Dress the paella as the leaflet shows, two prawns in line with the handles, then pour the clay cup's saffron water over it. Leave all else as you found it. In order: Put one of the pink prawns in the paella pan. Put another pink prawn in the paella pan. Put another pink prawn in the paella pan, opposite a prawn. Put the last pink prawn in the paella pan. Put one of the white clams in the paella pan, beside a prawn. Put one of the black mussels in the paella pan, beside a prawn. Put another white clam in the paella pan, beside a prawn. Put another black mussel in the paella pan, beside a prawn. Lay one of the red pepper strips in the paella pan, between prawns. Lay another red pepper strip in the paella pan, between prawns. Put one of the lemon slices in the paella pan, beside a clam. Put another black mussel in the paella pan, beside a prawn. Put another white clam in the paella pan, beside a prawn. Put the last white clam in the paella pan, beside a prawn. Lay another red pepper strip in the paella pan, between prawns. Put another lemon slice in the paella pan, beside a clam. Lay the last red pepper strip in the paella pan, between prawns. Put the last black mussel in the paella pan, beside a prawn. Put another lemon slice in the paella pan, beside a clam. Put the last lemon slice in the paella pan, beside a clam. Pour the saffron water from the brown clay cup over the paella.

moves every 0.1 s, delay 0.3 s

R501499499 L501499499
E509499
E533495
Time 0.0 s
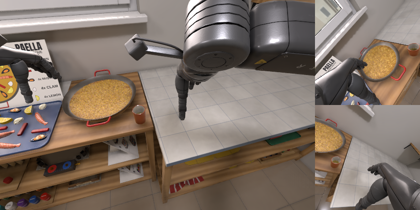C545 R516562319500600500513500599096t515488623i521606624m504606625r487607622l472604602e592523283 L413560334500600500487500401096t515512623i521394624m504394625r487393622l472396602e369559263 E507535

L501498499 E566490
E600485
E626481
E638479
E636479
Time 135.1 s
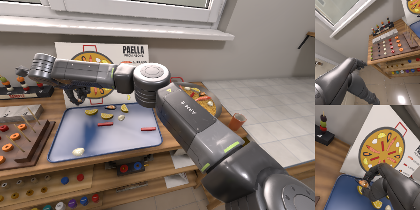C541 R430599367500600501510499599020t515528624i524564625m506563625r490543556l478542551e507549331 L364561240500600500562500421096t515512623i521394624m504394625r487393622l472396602e384560159 E461534

R580500507499513499500
R581500507499513499500
R580500506499513499500e566500505
R580500506499513500500e566499500
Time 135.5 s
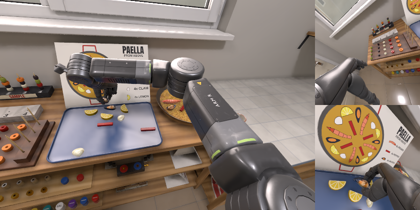C541 R459599369499600500527500596020t515528624i524564625m506563625r490543556l478542551e532548340 L364561240500600500562500421096t515512623i521394624m504394625r487393622l472396602e383560159 E461534

R580500505500513500500
R581501505500513499500
R580500504499513499500t503511497i499493498
R580500504499514499500
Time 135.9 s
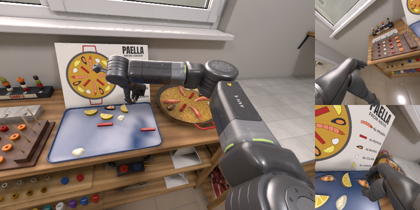C541 R489599372499600500543500590020t515528624i524564625m506563625r490543556l478542551e558548340 L364561239500600500562500421096t515512623i521394624m504394625r487393622l472396602e383561159 E461534

R579500502499513500500
R579500501500513500500
R579499500500513500500
R578500498500513499500
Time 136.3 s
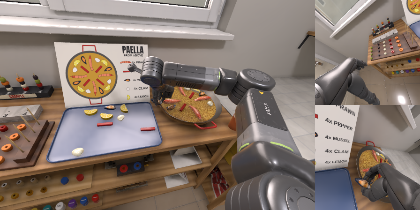C541 R520599373499600500558500581020t516528624i524564625m506562625r490543556l478542551e582551333 L364561240500600500562500421096t515512623i521394624m504394625r487393622l472396602e383561159 E461534

R578500496500513499500
R576501495500513499500
R567505494500511500500
R556511493500509500500t500512497m499496498e529508466
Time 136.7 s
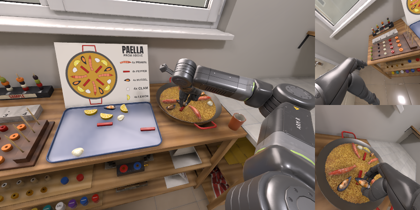C541 R546599373499600500570500572020t516528624i524564625m506562625r490543556l478542551e598554323 L364561240500600500562500421096t515512623i521394624m504394625r487393622l472396602e383561159 E461534

R540511494500507500500e520507475
R525506496500504499500e512506485
R511500498500502499500
hold
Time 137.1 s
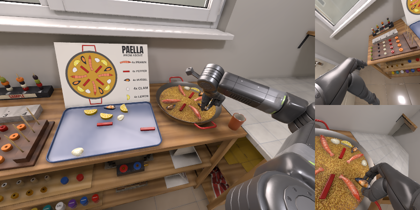C541 R572602370499600500580501560020t515528624i524564625m506563625r490543556l478542551e614557305 L364561239500600500562500421096t515512623i521394624m504394625r487393622l472396602e382561159 E461534

hold
hold
hold
hold
R499500500
